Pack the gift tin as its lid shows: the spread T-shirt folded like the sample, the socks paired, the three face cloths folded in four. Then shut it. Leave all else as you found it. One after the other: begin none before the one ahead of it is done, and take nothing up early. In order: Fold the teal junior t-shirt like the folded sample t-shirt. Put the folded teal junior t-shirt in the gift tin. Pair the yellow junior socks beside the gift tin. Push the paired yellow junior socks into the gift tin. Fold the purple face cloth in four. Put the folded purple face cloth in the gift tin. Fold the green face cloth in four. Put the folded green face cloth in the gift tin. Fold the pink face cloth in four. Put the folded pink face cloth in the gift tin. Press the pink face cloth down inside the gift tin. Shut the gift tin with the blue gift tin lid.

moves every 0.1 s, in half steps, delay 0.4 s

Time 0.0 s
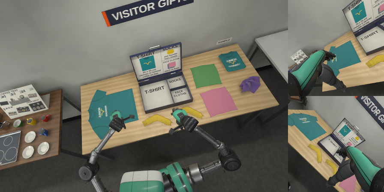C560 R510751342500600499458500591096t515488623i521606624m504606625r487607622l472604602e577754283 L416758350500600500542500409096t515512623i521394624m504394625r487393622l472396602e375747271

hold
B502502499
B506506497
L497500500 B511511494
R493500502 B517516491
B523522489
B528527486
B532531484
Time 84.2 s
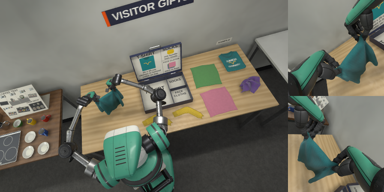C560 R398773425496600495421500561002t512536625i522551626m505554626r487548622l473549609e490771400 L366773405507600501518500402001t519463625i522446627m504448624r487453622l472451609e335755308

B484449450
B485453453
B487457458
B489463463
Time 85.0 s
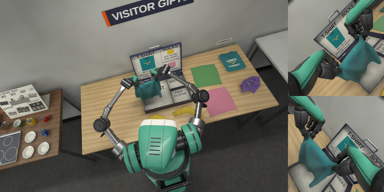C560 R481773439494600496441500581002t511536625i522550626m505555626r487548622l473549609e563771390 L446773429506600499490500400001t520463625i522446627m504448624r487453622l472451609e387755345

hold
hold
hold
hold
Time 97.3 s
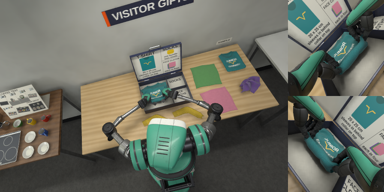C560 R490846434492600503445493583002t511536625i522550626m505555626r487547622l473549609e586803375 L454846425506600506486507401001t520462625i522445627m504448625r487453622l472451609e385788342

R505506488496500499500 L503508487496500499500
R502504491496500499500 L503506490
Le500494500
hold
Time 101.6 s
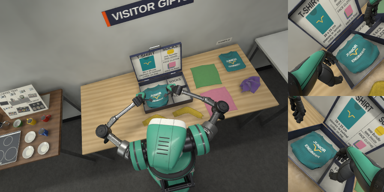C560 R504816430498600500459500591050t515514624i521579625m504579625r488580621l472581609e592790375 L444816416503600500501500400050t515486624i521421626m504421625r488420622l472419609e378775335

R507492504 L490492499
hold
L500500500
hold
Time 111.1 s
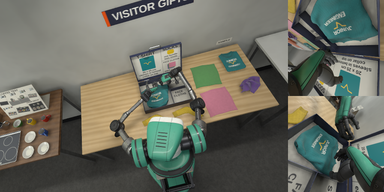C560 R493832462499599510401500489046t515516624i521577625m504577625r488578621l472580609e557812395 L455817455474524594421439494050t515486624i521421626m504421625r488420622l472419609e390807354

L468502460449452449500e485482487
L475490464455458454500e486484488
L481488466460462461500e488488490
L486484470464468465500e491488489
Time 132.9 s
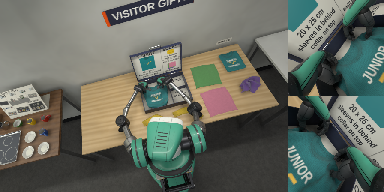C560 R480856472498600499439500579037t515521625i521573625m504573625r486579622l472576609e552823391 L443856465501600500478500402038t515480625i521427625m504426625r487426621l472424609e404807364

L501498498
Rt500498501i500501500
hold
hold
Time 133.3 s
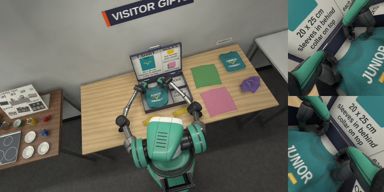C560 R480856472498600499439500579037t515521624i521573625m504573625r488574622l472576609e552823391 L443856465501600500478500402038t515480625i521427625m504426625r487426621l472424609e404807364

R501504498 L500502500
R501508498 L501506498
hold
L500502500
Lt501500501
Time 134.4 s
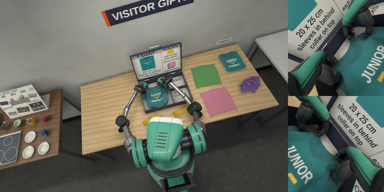C560 R480856472498600499439500579038t515520624i521574625m504573625r488574622l472576609e552823391 L443857464501600500478500402037t515479624i521427625m504426625r487426621l472424609e404807364

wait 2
Rt500505500i500495500m500496500r500494500l501495500 Lt500496500i500505500m500504500r501505500l500505500
Rt500506500
Ri500495500m500496500r500494499l500495500 Lt500496500i500505500m500504500r500505500l500505500
Rt500506499i500495500m500496500r500494499l500495500 Lt500496500i500505500m500504500r500505500l500505500
Rt500506499i500495500m499496500r500494500l500495500 Lt501496500i500505500m500504500r500505500l500505500
Ri500495500m499496500l500495500 Lt501496500i500505500m500504500r500505500l501505500
Rt500504500i500495500m500496500r500495500l500495500 Lt500496500i500505500m500504500r500505500l501506500
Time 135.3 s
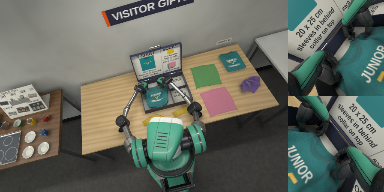C560 R480856472498600499439500579031t515524625i521569625m505569625r488569622l473572609e552823391 L443857464501600499478500402031t515476624i521431625m504430625r488431621l472428609e404807364

Ri500495500m500496500r500495500l500495500 Lt500496500i500505500m500504500r500505500l500506500
Rt500503500i500495500m500495500r500495500l500495500 Lt500496500i500505500m500504500r500505500l500505500
Rt500504500i500495500m500495500r500495500l500495500 Lt500495500i500505500m500504500r500505500l500506500
Rt500504500i500495500m500495500r500495500l500495500 Lt500495500i500506500m500504500r500505500l500506500
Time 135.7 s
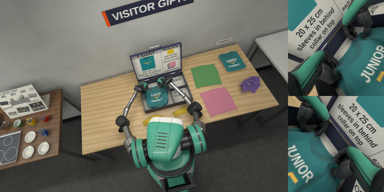C560 R480856472498600499439500579020t515529624i521564625m504565625r488562622l472565609e552823391 L443857464501600500478500402022t515473624i521437625m504435625r488437621l472434609e404807363

Rt500504500i500494500m500495500r500495500l500495500 Lt500495500i500506500m500504500r500505500l500506500
Rt500505500i500494500m500495500r500495500l500495500 Lt501495500i500506499m500504500r500505500l500506500
Rt500505500i500494499m500495500r500495500l500495500 Lt501494500i500507499m500505500r500505500l500506500
Rt500505500i500493499m500495500r500495500l500495500 Lt501494500i500506499m500505500r500505500
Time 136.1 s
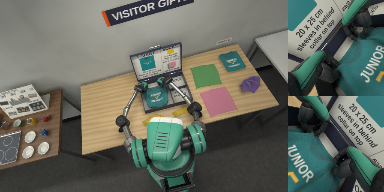C560 R480856472498600499439500579011t515532624i521558626m504559625r488556622l472559609e552823391 L443857464501600500478500402012t514469624i521443626m504440625r488443622l472442610e404807364

Rm500495500l501495500 Li500506498m500505500r500505500
Rt500501500m500494500 Lt500498499m500505500r500503500
Rt501510497i499495498m501497498 Li500503499m500506500
Rt502522492i498488495m501494496 Li499502500m500506500
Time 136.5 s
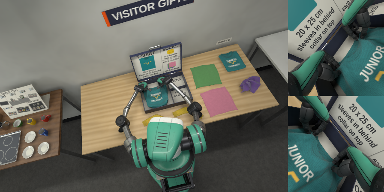C560 R480856472498600499439500579003t515535625i521552626m504553626r488550622l472553609e552823391 L443856464501600500478500402004t515465625i521448626m504445625r488449622l472450610e404807363

Rt504533485i498482492m501491494 Lt501483495i499507497m500502497
Rt504534484i498481491 Lt503472490i498514494m500504496
Lt505463484i498518492m500507495
hold
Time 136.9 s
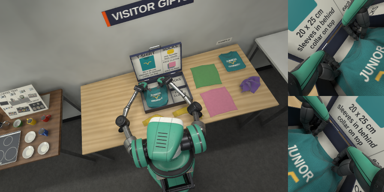C560 R480856472498600499439500579001t515535625i521551626m504552626r488547622l473549609e552823391 L443856464501600500478500402002t515466625i522448626m504450626r488453622l472451610e404807364

hold
hold
Li497521491
Lm501504498
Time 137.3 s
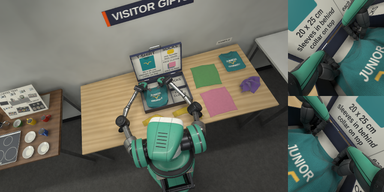C560 R480856472498600499439500579000t515537625i522551626m503552626r488547622l473549609e552823391 L443856464501600500478500402000t514463625i521449626m503450625r488453622l472451610e404807363

Lt506470485
Lt506470485i496522490m501505498
hold
hold
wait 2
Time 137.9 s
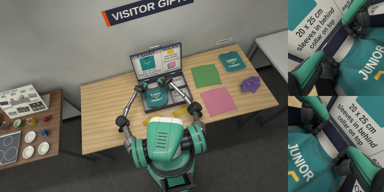C560 R480856472498600499439500579000t515537625i522551626m503552626r488547622l473549609e552823391 L443857464501600500478500402000t514457624i523446627m504454624r488453622l472451610e404807363

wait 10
R500504500 L499500502
R501500498 L500494500
R500494497 L501488498
R501486496e507490504 L500482497
R502478494 L501476496
R502476494 L502474491
R501476493 L502476491
R502476491 L501476490
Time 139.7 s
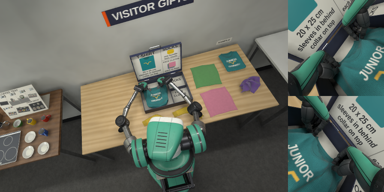C560 R480855472498600499439500579000t515537625i522551626m503552626r488547622l473549609e552822392 L443855464501600499478500402000t514457624i523446627m504454624r488453622l472451610e403807363

R503476490 L503476490
R502476488 L502478488
R501480490 L502480488
R502484491 L502484491
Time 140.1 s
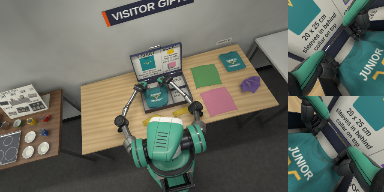C560 R481851471498600499439500579000t515537625i522551626m503552626r488547622l473548609e554821392 L444850463501600500478500402000t514457624i523446627m504454624r488453622l472451610e401805363

R502488494 L502488494
R502492494 L502492494
L501494496
R500498497
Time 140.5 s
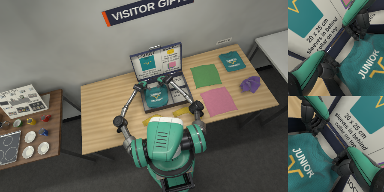C560 R481846468498600499439500579000t515537625i522551626m503552626r488547622l473548609e555820392 L444846460501600500478500402000t514457624i523446627m504454624r488453622l472451610e399803362

hold
hold
R500494497 L501494496
R501486493 L502486491
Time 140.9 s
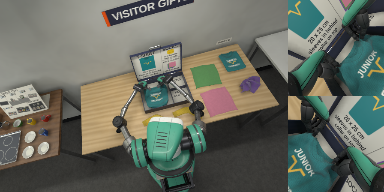C560 R481845468498600499439500579000t515537625i522551626m503552626r488547622l473548609e556820392 L444844460501600500478500402000t514457624i523446627m504454624r488453622l472451610e399803361

R503478490503500500500 L502478488503500500500
R504472485 L503474484
R504468483503500500500 L504468483503500500500
R503464481504500501500 L505466481503500500500e484482492
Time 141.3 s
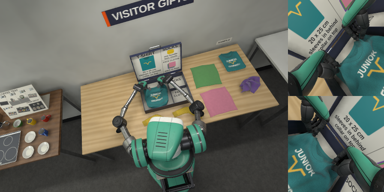C560 R481843467498600499439500579000t515537625i522551626m503552626r488547622l473548609e556820392 L444843459501600500478500402000t514457624i523446627m504454624r488453622l472451610e398803361

R504464480 L505464478504500501500
R505464478502500501500 L505464475
R505464478503500500500 L504464477502500501500
R505466475504500501500 L506466477502500501500
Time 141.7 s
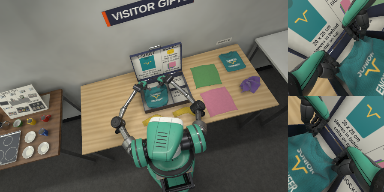C560 R482837464498600502439498579000t515537625i522551626m503552626r488547622l473548609e559819392 L445837456501600502478503402000t514457624i523446627m504454624r488453622l472451610e395800359

R505466475504500501500 L505468475504500501500
R505468475504500501500 L505468475504500501500
R505466475504498501500 L506466474504500501500
R506468474504500501500 L505466473504500501500
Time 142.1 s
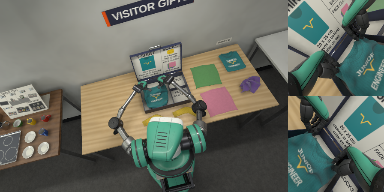C560 R483830459497600504439495579000t515537625i522551626m503552626r488547622l473548609e561818392 L446829451501600505479505402000t514457624i523446627m504454624r488453622l472451610e392797357

R507468472504500501500 L506468471504500501500
R506470471504500501500e517490498 L506470471504500501500
R506468471504500501500 L507470472504500501500
R506468474504500501500 L506468474504502501500
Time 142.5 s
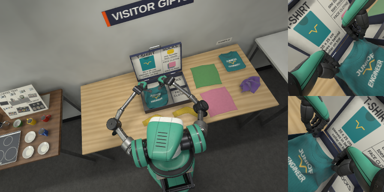C560 R484823454496600508439492579000t515537625i522552626m503552626r488547622l473548609e564818392 L447822446500600508479508403000t514457624i523446627m504454624r488453622l472451610e389796355

R505468473 L506468474504502501500
R506468474503500500500 L505468473504500501500
R506468474503500500500 L505468473e492480491
R506468474503500500500 L506468474502500501500
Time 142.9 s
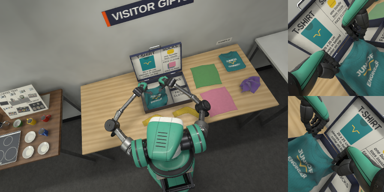C560 R486816448496599512439488578000t515537625i522552626m503552626r488547622l473548609e568816391 L449816440499599512478512403000t514457624i523446627m504454624r488453622l472451610e386794352

R505468473 L506468474
R505468475502500501500 L506468474502500501500
R505472478 L505472478
R504476483503500500500 L504476483
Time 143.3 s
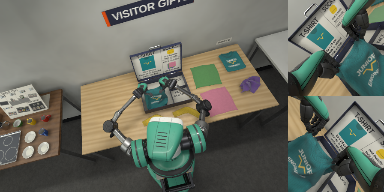C560 R487810443495599514439486578000t515537625i522552626m503552626r488547622l473548609e569814391 L450809435498599515478514403000t514457624i523446627m504454624r488453622l472451610e384790350

R502482486 L503482487501500498500
R502486488 L502488488
L501492493502500501500
L501496498
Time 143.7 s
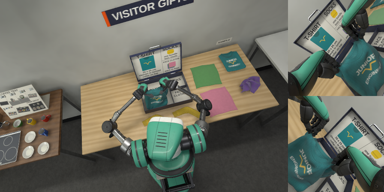C560 R488804439495599515439485578000t515537625i522552626m503553626r488547622l473548609e570812392 L451804430498599516478515404000t514457624i523446627m504454624r488453622l472451610e384788349

hold
hold
hold
hold
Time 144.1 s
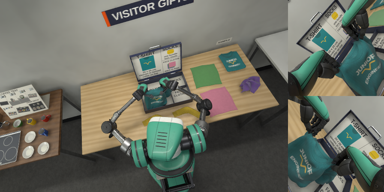C560 R488802437495599516439485578000t515537625i522552626m503553626r488547622l473548609e570811392 L451802429498599517478516404000t514457624i523446627m504454624r488453622l472451610e383787349

hold
hold
hold
hold
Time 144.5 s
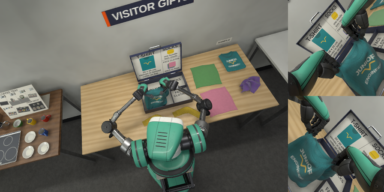C560 R488802437495599516439485578000t515537625i522552626m503553626r488547622l473548609e570811392 L451802429498599517478516404000t514457624i523446627m504454624r488453622l472451610e384788349

hold
hold
hold
hold
hold
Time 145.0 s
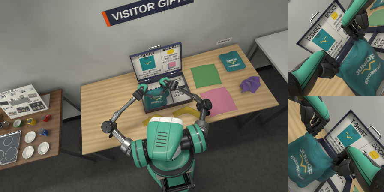C560 R488802437495599516439485578000t515537625i522552626m503553626r488547622l473548609e570811392 L451802429498599517478516404000t514457624i523446627m504454624r488453622l472451610e384788349

hold
hold
hold
hold
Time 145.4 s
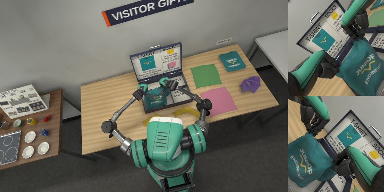C560 R488802437495599516439485578000t515537625i522552626m503553626r488547622l473548609e570811392 L451802429498599517478516404000t514457624i523446627m504454624r488453622l472451610e384788349

R500488500502500501500 L500488497
R500478500 L500478497503500500500
R500464497504500501500 L501464498504500501500
R500456497507500501500 L500456500506500502500
R501448498509500502500 L500448500509500502500
R500442500509500502500 L500444500509500502500
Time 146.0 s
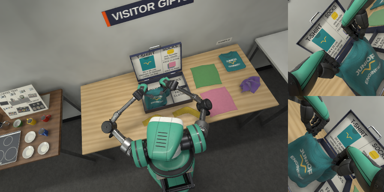C560 R488801437495599516439484578000t515537625i522552626m503553626r488547622l473548609e569810392 L451800429498599517478516404000t514457624i523446627m504454624r488453622l472451610e384787349

R500440500509500502500 L501440498509500502500e507472501
R500440500509500502500 L501440498507500501500e505468497
R501440498509500502500 L498440499509500502500e508470499
R501440498509500502500 L498442499509500502500
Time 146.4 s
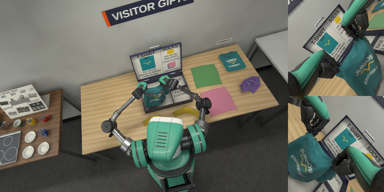C560 R488791437494598521440480577000t515537625i522552626m503553626r488547622l473548609e567806394 L451791429497598522478521405000t514457624i523446627m504454624r488453622l472451610e385783349

R500440500509500502500 L500442500509500502500
R499442502509500502500 L502440501509500502500
R499442502509500502500 L500440503509500502500
R502442501509500502500 L499440502509500502500
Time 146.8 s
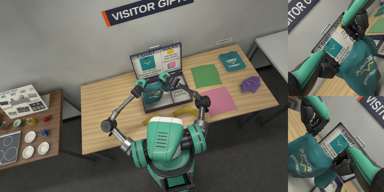C560 R488779438493596527440474576000t515537625i522552626m503553626r488547622l473548609e565798395 L451778429495596528478526406000t514457624i523446627m504454624r488453622l472451610e387777349

R500440500510500503500 L500440500512500502500
R499440502510500503500 L500440500512500502500
R499440502509500502500 L502442501509500502500
R500442503509500502500 L500440503509500502500
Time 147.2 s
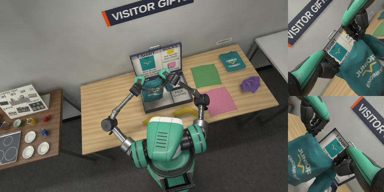C560 R488766438491594533440469574000t515537624i522552626m503553626r488547622l473548609e562792396 L451766430494594533477531408000t514457624i523446627m504454624r488453622l472451610e389772350

R502442501509500502500 L499442502509500502500e514470496
R502440501509500502500i497480491 L500442500509500502500
R500440500510500503500 L499440502509500502500
R499440502510500503500 L499438502512500502500
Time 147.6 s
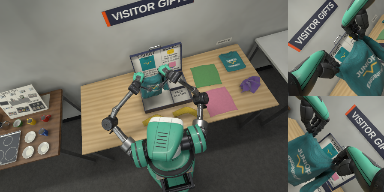C560 R488754439490592539441463572000t515537624i522552626m503553626r488547622l473548609e559784396 L451753431493592540477537410000t514457624i523446627m504454624r488453622l472451610e393768351

R499442502509500502500 L502442501512500502500
R499440502509500502500e493458489 L502442501509500502500
R502440501509500502500e492460488 L499442502509500502500e516484500
R502442501509500502500e489464488 L499440502509500502500e522470495
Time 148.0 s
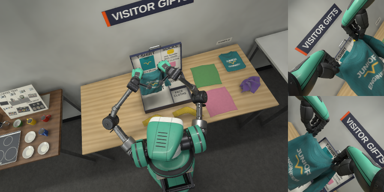C560 R488741440488589545441457569000t515538624i522552626m503553626r488547622l473548609e556777395 L450741432492589545476542413000t514457624i523446627m504454624r488453622l472451610e396762351

R499442502510500503500 L500440503509500502500
R500446503509500502500 L500444503509500502500
R502446501509500502500 L502448501509500502500
R500456500507500501500 L500458500507500501500
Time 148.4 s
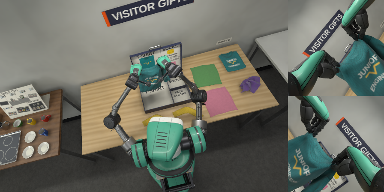C560 R487729441487586550442453566000t515538624i522552626m503553626r488547622l473548609e553768392 L450729433490585551475548416000t514457624i523446627m504454624r488453622l472451610e401756350

R500468500506500502500 L498468499
R499478502504500501500 L500476500504500501500
R499488502
hold
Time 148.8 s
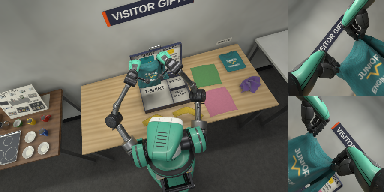C560 R487718442486583554442449564000t515538624i522553626m503553626r488547622l473548609e550762390 L450717433489583555475552418000t514457624i523446627m504454624r488453622l472451610e406751350

L500498500
hold
hold
hold
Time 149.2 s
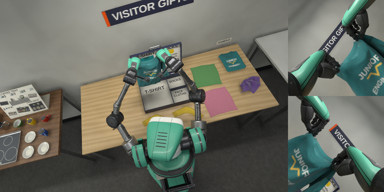C560 R487714442486581556443447562000t515538624i522552626m503553626r488547622l473548609e549760389 L450713434489581557474553419000t514457624i523446627m504454624r488453622l472451610e407750350

hold
hold
hold
hold
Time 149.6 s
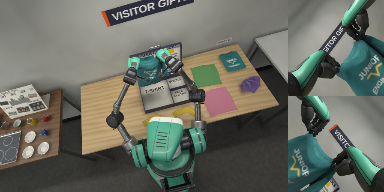C560 R487714442486581556443447562000t515538624i522552626m503553626r488547622l473548609e549760389 L450713434489581557474554419000t514457624i523446627m504454624r488453622l472451610e407750350

hold
hold
hold
hold
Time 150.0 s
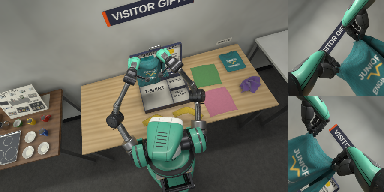C560 R487714442486581556443447562000t515538624i522552626m503553626r488547622l473548609e549760389 L450713434489581557474554419000t514457624i523446627m504454624r488453622l472451610e407750350

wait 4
B500503500
B499510500
B499518499
B499525499
B498533500
B498540500
R497498497 B498546499
